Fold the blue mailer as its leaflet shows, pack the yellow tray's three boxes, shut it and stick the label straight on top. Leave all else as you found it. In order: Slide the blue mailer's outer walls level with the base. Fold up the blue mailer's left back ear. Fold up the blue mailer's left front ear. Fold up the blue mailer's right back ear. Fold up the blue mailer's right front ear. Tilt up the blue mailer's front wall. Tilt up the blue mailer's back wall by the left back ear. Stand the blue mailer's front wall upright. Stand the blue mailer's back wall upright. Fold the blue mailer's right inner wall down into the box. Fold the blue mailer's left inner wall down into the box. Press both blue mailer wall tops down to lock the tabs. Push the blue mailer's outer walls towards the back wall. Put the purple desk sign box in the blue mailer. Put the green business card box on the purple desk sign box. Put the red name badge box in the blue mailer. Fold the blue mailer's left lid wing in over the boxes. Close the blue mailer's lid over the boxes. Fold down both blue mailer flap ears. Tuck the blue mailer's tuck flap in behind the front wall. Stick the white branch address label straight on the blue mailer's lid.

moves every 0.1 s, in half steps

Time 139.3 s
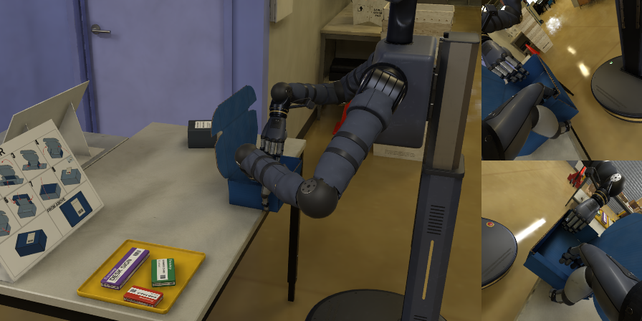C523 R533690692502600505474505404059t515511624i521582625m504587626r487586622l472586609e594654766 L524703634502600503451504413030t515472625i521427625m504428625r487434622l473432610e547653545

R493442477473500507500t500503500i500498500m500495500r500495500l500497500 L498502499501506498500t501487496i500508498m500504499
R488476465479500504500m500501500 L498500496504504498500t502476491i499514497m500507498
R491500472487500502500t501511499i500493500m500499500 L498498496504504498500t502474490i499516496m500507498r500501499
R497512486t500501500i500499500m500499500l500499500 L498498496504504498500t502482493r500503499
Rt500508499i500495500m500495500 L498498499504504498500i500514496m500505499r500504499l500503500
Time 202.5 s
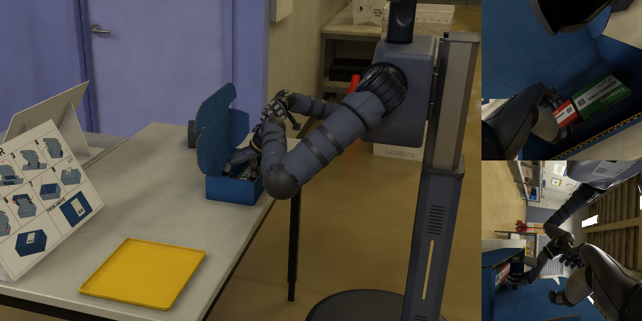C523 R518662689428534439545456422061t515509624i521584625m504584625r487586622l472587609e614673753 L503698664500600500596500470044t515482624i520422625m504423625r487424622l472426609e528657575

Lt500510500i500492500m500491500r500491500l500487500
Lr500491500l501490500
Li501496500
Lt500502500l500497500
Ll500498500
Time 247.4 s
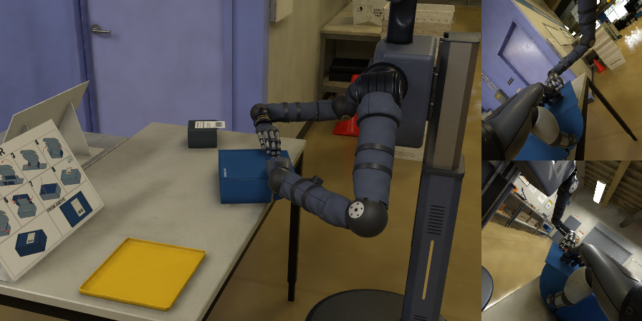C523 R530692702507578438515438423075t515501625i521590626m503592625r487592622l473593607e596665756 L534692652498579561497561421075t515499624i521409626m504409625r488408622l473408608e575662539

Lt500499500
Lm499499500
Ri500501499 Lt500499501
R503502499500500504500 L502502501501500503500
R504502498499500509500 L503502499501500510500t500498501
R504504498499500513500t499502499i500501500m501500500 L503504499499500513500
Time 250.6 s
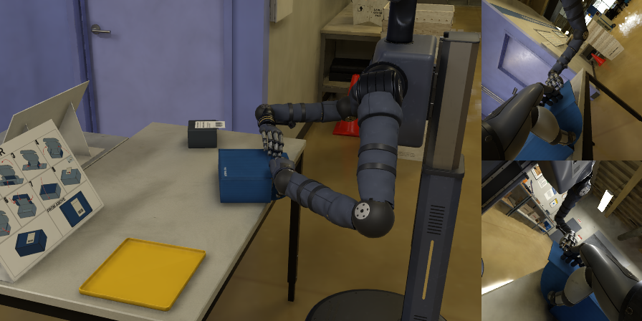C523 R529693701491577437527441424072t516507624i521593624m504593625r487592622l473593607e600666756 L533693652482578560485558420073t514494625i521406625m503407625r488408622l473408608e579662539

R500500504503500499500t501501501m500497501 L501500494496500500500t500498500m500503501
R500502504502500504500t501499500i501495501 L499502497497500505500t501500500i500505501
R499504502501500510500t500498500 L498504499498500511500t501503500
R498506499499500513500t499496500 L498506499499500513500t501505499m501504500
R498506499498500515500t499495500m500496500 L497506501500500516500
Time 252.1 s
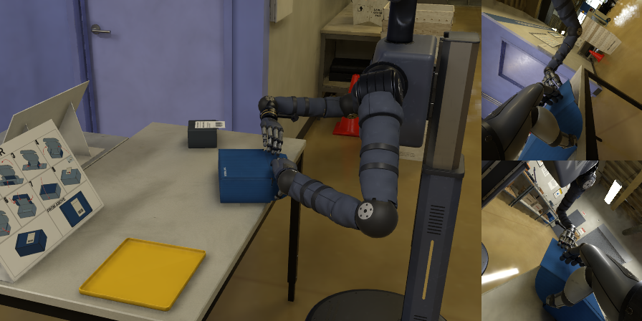C523 R528689703486584447523451416077t515500624i521591627m504591626r487595622l473595607e603664760 L533694651474576559479555419079t515500624i521406626m504407625r488406622l473405607e580661538

R482460499522516478500i500503499 Li500501500
R473464495522516478500 Lm500499500
R467468490522516478500
R467472485522518478500
R467480481519522483500 Li501502500
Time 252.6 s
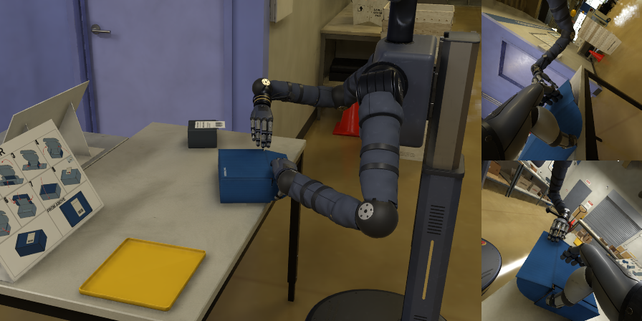C523 R522680702498595467500467405080t515499624i521594626m504594626r487595622l473595607e593657762 L533694651474576559479555419080t515501624i520406625m504406625r488406622l473405607e581661538

R470488473514528488500
R473494468513532489500e480490498
R474496466513532489500 Lm500500501
R472496465512532491500 Li501502501
R470496464512530491500
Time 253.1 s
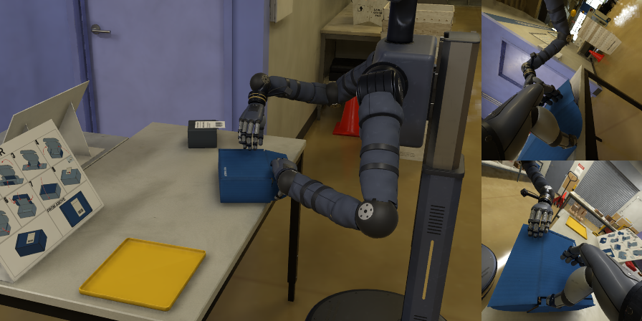C523 R515678695501598479473480406080t515499624i521594626m504594626r487595622l473595607e586655760 L533694651474576559479555419080t515501624i521406625m504405625r488406622l473405607e580661538

R472498465514530492500
R472498465514532492500
R472498465513532489500
R472498465513532489500
R472500465512532491500
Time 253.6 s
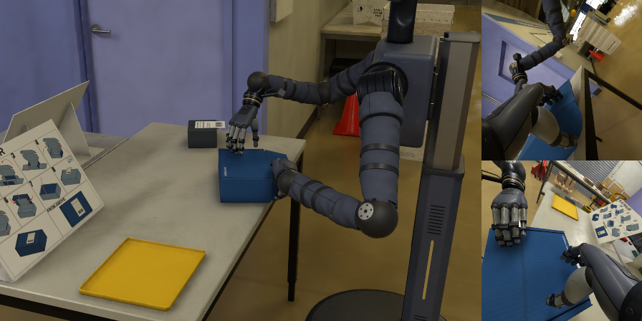C523 R506678685507599492443498418080t515499624i521594626m504594626r487595622l473595607e576652754 L533694651474576559479555419080t515501624i521406625m504405626r488406622l473405607e580661538

R472498465514532492500
R471498467515530490500 Lm500500499
R471498467513530489500
R470498464512532491500
R470498464514532492500
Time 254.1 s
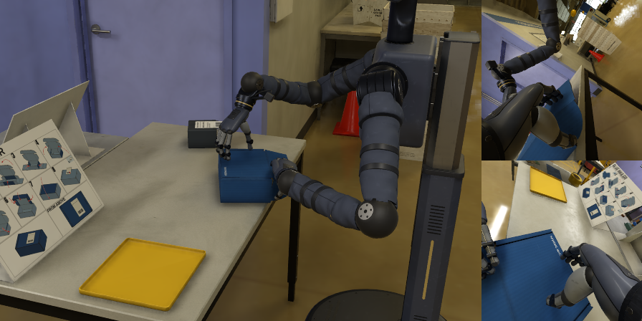C523 R499677675516599502422513439080t515499624i521594626m504594626r487595622l473595607e565649743 L533694651474576559479555419080t515501624i521406625m504405625r488406622l473405607e580661538

R471498467515530490500
R471500467515530490500 Li500502500
R472498465512532491500
R472498465512532491500
R479500476510522494500
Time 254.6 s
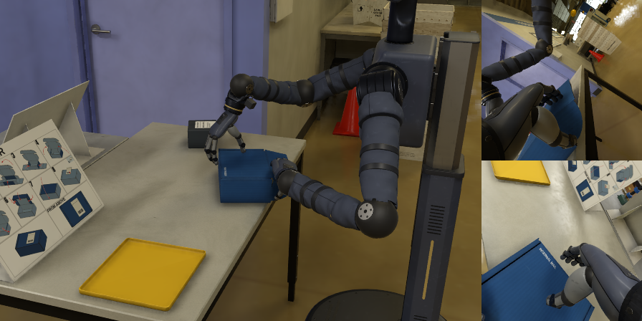C523 R492677666527596508410528467080t515499624i521594626m504594626r487595622l473595607e554644727 L533694651474576559479555419080t515501624i521405625m504405625r488406622l473405607e580661538

hold
Li500503501
hold
hold
R498500499
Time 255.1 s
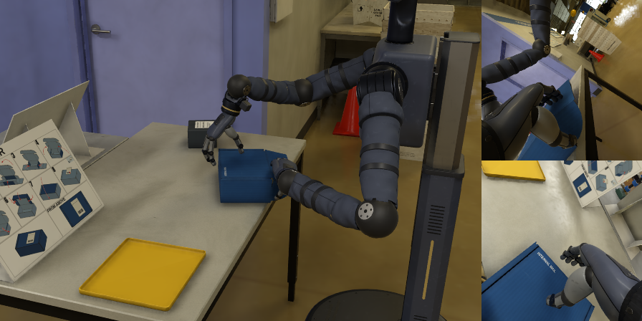C523 R491677665527596509409529471080t515499624i521594626m504594626r487595622l473595607e553643725 L533694651474576559479555419080t515501624i521406625m504405625r488406622l473405607e580661538

R498506499
R500524500
R502542501 Li501504500
R502550501
R504544500
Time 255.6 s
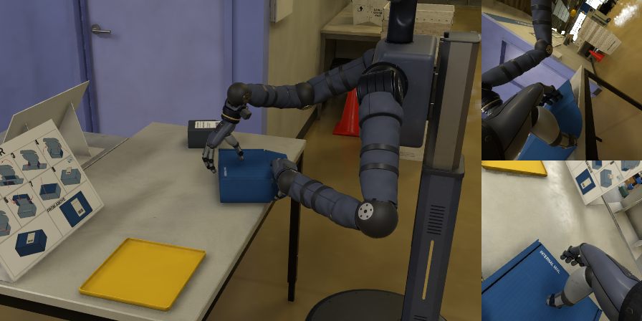C523 R491684665527596509409529471080t515499624i521594626m504594626r487595622l473595607e555646725 L533694651474576559479555419080t515501624i521406625m504405625r488406622l473405607e580661538

R509526501
R511510502 L502504501495498501500
R509504501 L505502503485492505500
R506504501 L508498507478488510500
R506506501 L508498507472486511500
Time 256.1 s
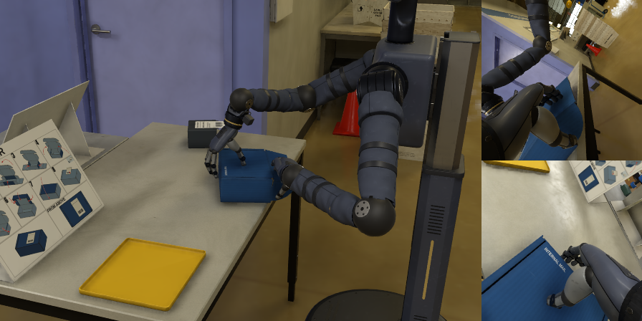C523 R493687665527596509409529471080t515500624i521594626m504594626r487595622l473595607e556648725 L533693651468580551481548414080t515501624i521407625m504405625r488406622l473405607e578659537

R508506502 L505500508470482512500i500503501
R508506502t501499500 L505504508472480516500i501501501
R510506503 L504508509472482520500
R508506502 L502514508472484523500i501500501
R508508502 L499518509474486524500
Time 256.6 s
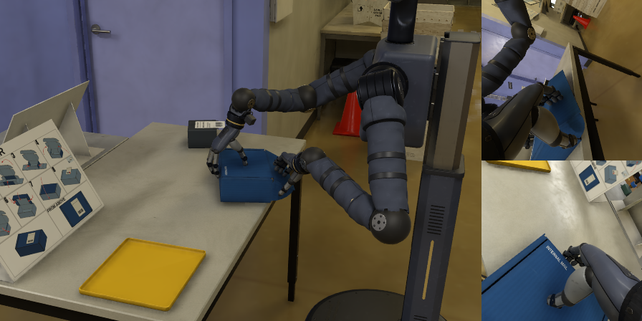C523 R494687665527596509409529471080t514500624i521595625m504594626r487595622l473595607e557649726 L535693652449582526489524404079t515501624i521408626m504405624r488406622l473405607e593672549

R508506502 L497528510477488526500i501499500m500500501
R508506502t502498500 L490538508480488530500m501500502
R508506502 L483546506483490529500i501498500
R508504502t502498500i500494501 L468550502485492526500i500498499m502500503
R507506500499500497500t501500500i500494501m500499500r500499500l500499501 L453546497486492520500m502500503
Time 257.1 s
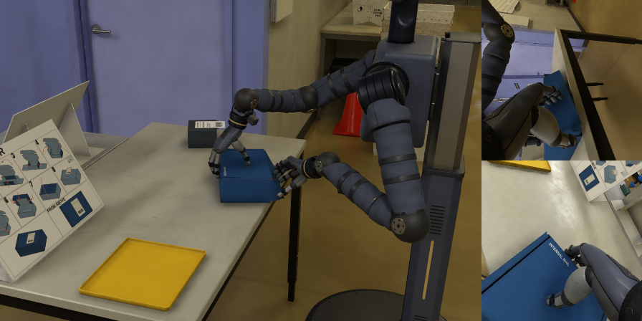C523 R496687665526596509409528471087t515499624i521602624m504599625r487595622l473595607e558649727 L533698654426566513492511401080t515501624i522406626m504404625r488403621l473405607e606676558

R507506500t500506500i500490502m500496500r501500500l500497501 L441536493489494514500r500503501
Rt500514501i500486503m501492501 L452522495490494508500m501502501r498507502
Rt500521501i500481504m501489501 L471510494m500501499r498510502
Rt502529499i500475504m501485501r500495501 L480508495m499501499r497511502
Rt502529498i500473504m501484501 L481508496r497513502l499501501
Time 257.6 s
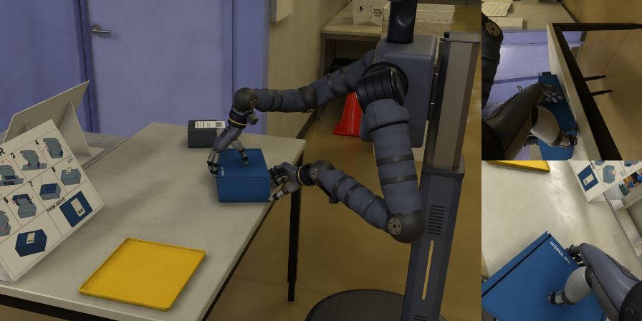C523 R495687666527596509408528471084t514506625i520606623m503603625r487599621l473593607e557649727 L527702654421560512490507401080t515501624i521406625m505405626r491396619l473403606e604676558

R503510499 L493508496r496514503
R494512499t502525497 L507508497m499501499r495515503l498502501
R489510498t502521498i501477503m501487500 L519506500m499500499r496517503
R487504499t501513499i501483502m501492500 L530500501499494497500m500499500r496515502
R484468500t501504500i500490501m500497500e487478499 L534498502l500498499
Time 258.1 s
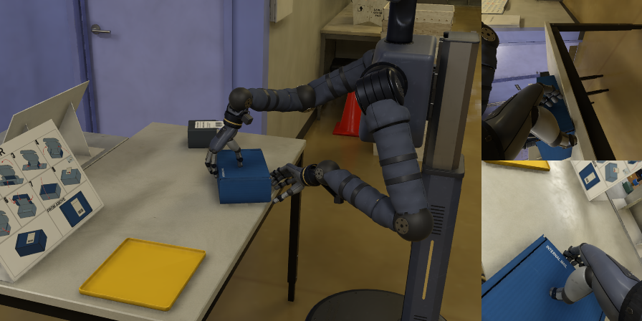C523 R493687665529595509409531471063t515515625i521594626m504592625r487594622l473593607e556648725 L531703653421561509493505400080t515501624i521406625m504406625r486412622l472406608e610676560

R481432500t500506499i500486500m500491500r500500499l500498501e478460501 L533498503r500498500
R487438499t499489500i500498499m500495500r500492499l500496502 L521500503r501494500
Rt499482500i500508500m500504500r500501499l500501500 Lm500501500r501493499
Ri500511500m500508500l500504499 Lr501494499
Rl500505498 L500500500r501496499
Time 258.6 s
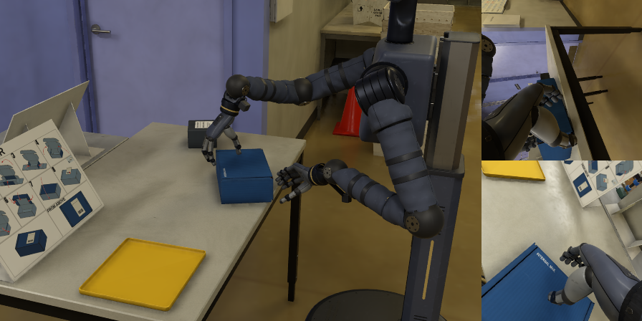C523 R490677665528596509409529471075t515503625i521592626m504592626r487593621l473592608e553642725 L536703654422562508494505400080t515501624i521406625m504406625r487408622l472406607e616675561

R500500504499500502500t500501499i500499499m500496499r500495500l500496501 Lt500495500i500505500m500503500r501503500l500504502
R503500539496498514500t501509500i500490500m500488500r500487500l500490502 Lt500486500i500513500m500512500r500512500l500512502
R505502577491496527500t500510500i500490500m500488500r500487500l500490502 Li500513500m500512500r500512500l500512501
R509506603488494532500t500511500i500489500m500488500r500488500l500487500 Lt500487500i500513500m500512500r500512500l500512500
R509506606487494534500t500509500i500490500m500488500r500488500l500489500 Lt500489500i500513500m500512500r500512500l500510500
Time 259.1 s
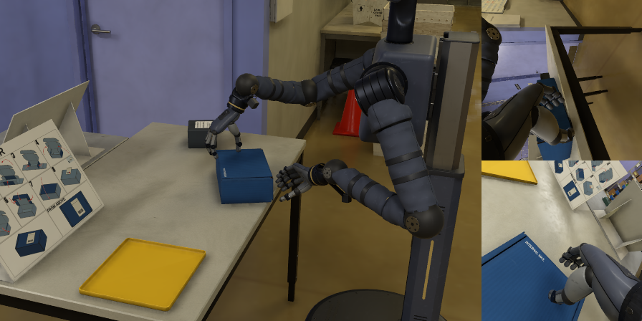C523 R490677679512599504406512467058t515510625i521583626m504581625r487581621l473582609e562647740 L536703654422562508494506400054t515487624i521419625m504418625r487419622l473419609e616675561

R507506602488494535500t500509500i500489500m500488500r500488500l500489500 Lt500490500m500512500r500511500l500505500
R506506599488494535500t500509500i500488500m500495500r500495500l500496500 Lt500492500i500505500m500505500r500505500l500505500
R508508600487494534500t500510500i500494500m500495500r500496500l500496500 Lt500498500i500502500m500504500r500503500l500502500
R509508603487494534500t500501499m500498499 L500498504501500498500t500501500i500499500m500501500
R509510603487496534500t501510498i500494499m500494499 L499476525499498486500t500497500i499503500m500503500e487522534
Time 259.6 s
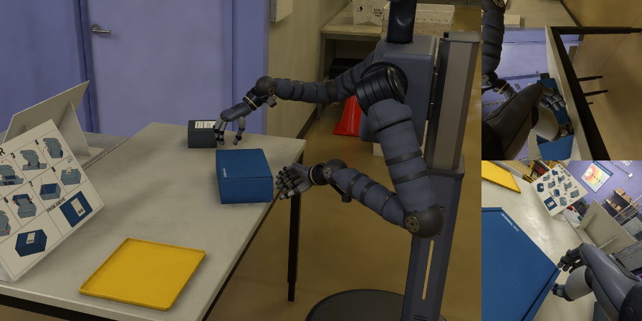C523 R491679706479597493410478462032t515523625i521570626m504570625r487570621l473571609e588653763 L536703654422562508494506400034t515478624i521429625m504429625r487429622l472427609e615675561

R505512601488494532500t500503499i500497499m500499500 L497448547500496472500t500499500i500501500m500501500e468546577
R505516601488494532500t501512498i500493499m500498500e580476552 L491436562501496463500t500495500i500502500m500502500e432558599
R505516598487494534500t499499501i500502501m500501501e567462547 L485438565499496462500t500500501i500499500m499500500e389554597
R503514581490496529500i500502501 L481450544500496469500t500501500m500499500e387534568
R501510561492498521500e529480517 L482468515500498477500t500501500m500499500e412514534
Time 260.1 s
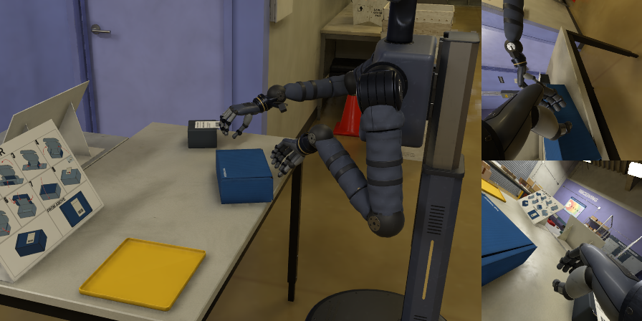C523 R492682731452586481423448462025t515528624i521567626m504568625r487569621l473571609e608646776 L534689668442582505500506400031t515476625i521430625m504430625r487429622l472427609e596687582

R500506547494498518500e524514498 L484476500501498479500e429504518
R501508545494498518500t500499500 L483476497500498481500e432500516
R501512557493496519500 L473474495499498478500e419496510
R501514573492496525500 L456472488499496474500e405488507
R503516581492496530500 L442468480500494469500e407484515
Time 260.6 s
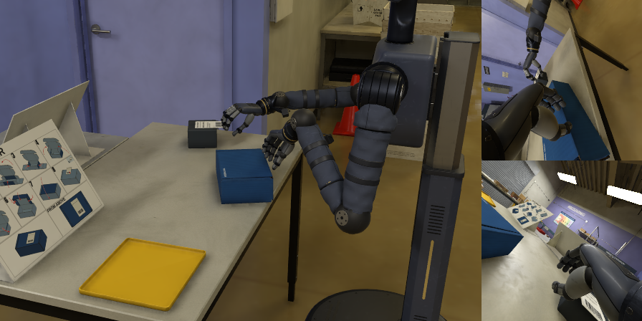C523 R492684747438574474435433464028t515526624i521568626m504568626r487569621l473571609e615659768 L527682667460592504503506400032t515477624i521429625m504429625r487429622l472427609e574686586

R504518591491496532500 L432466474500496465500
R504518595490494533500 L427466470501496463500
R502518590491494532500 L429468474501496468500
R500516579491496527500 L434472477500496469500e424466503
R499508553493498519500 L434470475500496469500e412450476
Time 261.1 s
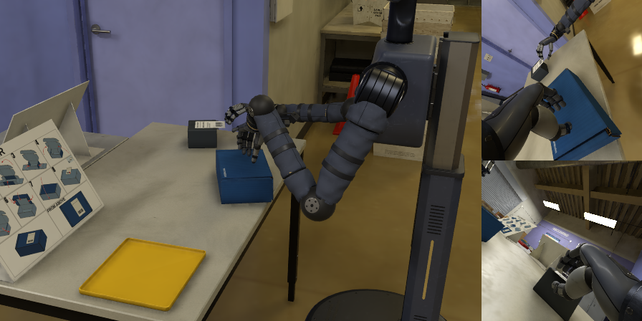C523 R493688768422552466457415469028t515525624i521568626m504568626r487569621l473571609e604667757 L512674661487599503508504400032t515477624i521429625m504429625r487429622l472427609e552679591

R498502522 L426468468500496465500e406436458
R498498503 L441474474502496473500e430446465
L474486489
L498496499499498497500
hold
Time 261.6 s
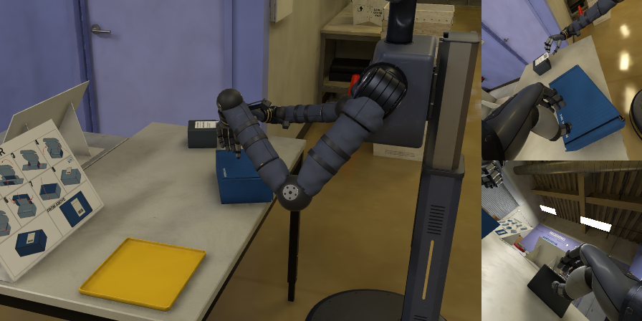C523 R493688773419547464462412470028t515525624i521568626m504568626r487569621l473571609e600666757 L499669655509600503512502401032t515477624i521429625m504429625r487429622l472427609e538669585

hold
R489500498
R474500496
R463500496
R462500498
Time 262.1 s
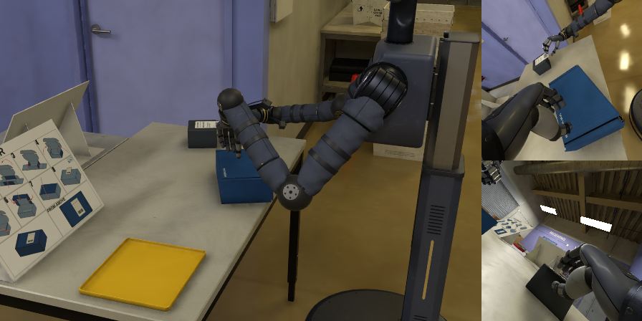C523 R488689773419547464462412470028t515525624i521568626m504568626r487569621l473571609e594664756 L500669655509600503512502401032t515477624i521429625m504429625r487429622l472427609e538669585

R469498498
R480498498
R491500499 L500500500
hold
hold
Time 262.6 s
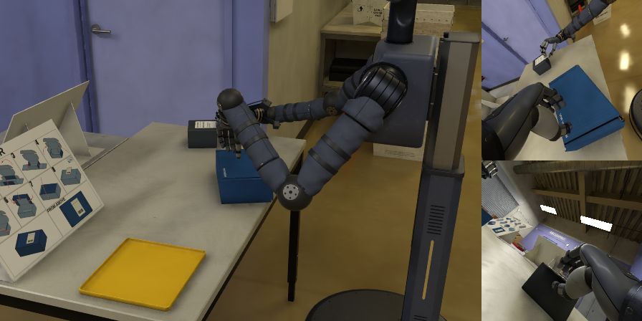C523 R483689772419547464462412470028t515525624i521568626m504568626r487569621l473571609e588661756 L499669655509600503512502401032t515477624i521429625m504429625r487429622l472427609e538669585

Rt500501500i500498500m500499500
Rt500505500i500493500m500494500r500495500l500495500
hold
Rt500505500i500493500m500494500l500495500
Rt500504500i500493500m500494500r500495500l500495500
Rt500504500i500493500m500494500r500495500l500495500
